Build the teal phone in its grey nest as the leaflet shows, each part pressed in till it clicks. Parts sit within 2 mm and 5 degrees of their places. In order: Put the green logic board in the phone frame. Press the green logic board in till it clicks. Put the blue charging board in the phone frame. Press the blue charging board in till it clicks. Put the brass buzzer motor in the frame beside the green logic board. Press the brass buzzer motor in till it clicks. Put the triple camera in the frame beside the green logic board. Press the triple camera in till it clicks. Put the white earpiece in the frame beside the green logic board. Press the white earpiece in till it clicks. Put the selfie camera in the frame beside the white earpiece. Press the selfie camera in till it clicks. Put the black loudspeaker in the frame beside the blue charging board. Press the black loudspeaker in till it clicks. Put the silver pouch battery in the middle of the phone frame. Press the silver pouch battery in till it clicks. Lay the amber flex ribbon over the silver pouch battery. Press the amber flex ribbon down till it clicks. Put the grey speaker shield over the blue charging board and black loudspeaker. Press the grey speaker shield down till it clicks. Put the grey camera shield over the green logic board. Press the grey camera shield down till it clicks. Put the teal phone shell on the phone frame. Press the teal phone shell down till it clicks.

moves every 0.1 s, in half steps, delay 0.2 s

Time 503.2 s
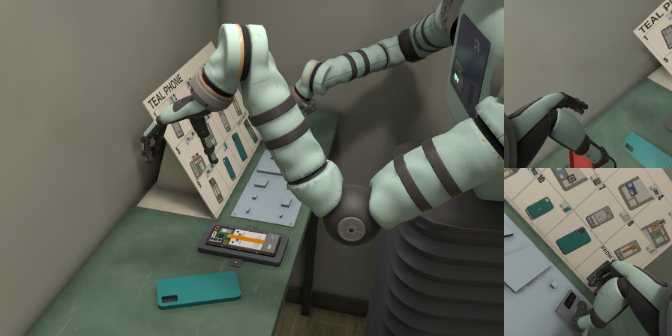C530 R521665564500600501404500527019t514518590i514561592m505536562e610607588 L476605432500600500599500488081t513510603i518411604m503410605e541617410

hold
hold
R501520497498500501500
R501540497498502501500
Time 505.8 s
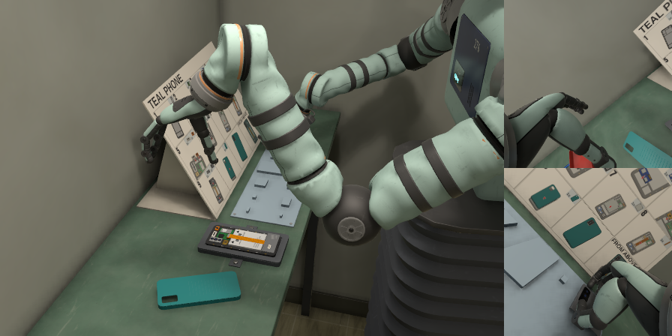C530 R520671563500600500404500528015t514520591i515557592m505537556e610612585 L476605432500600500599500488081t513510603i518411604m503410605e541617410

R474470424
R469484409
R467492403
R469496401e442538446
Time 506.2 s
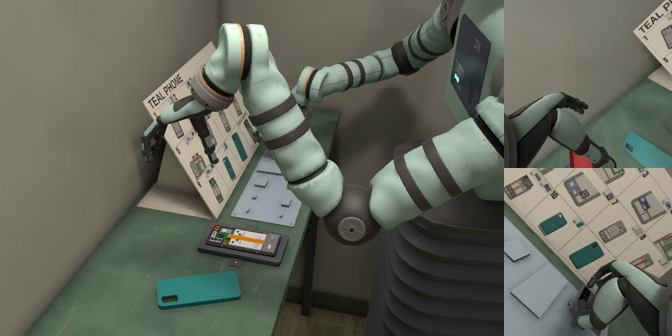C530 R516665551500600500404500528015t514520591i515557592m505537554e605614582 L476605432500600500599500488081t513510603i518411604m503410605e541617410

R469496401
R469496403498498501500
R469496403
R469496403
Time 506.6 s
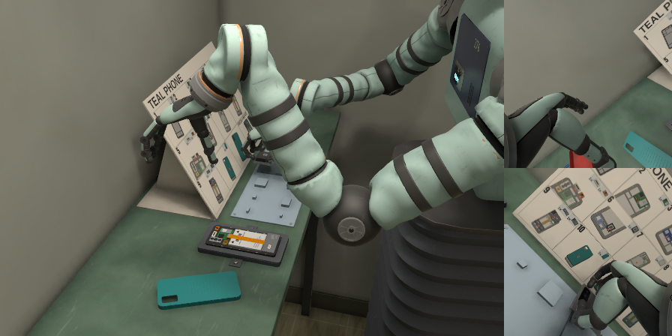C530 R509665530500600500404500528015t514520591i515557592m505537554e592623570 L476605431500600500599500488081t513510603i518411604m503410605e541617409

R467498403
R467496403e443508426
R469496403e445500426
R469496403e450496422
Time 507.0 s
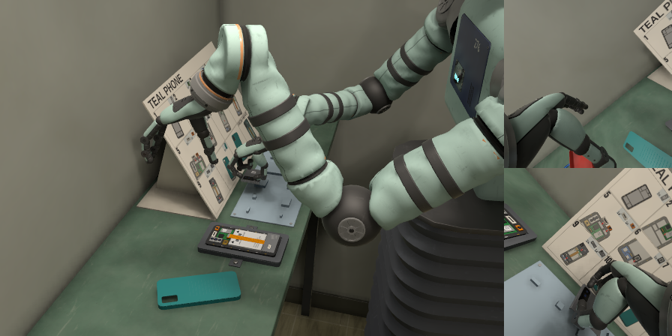C530 R501665508501600500404501527015t514520591i515557592m505537554e581629554 L476605431500600500599500488081t513510603i518411604m503410605e541617410

R470496405e452492421
R470498405e454486421
R470496405e455478418
R471496407e457470417
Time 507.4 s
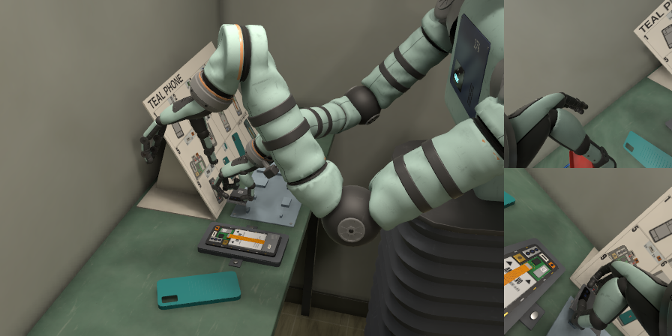C530 R493665484501600500404501527015t514520591i515557592m505537554e567628532 L476605431500600500599500488081t513510603i518411604m503410605e541617410

R472500417e464468424
R478506429e472470436
R487516456e481478458
R496522482e488484483
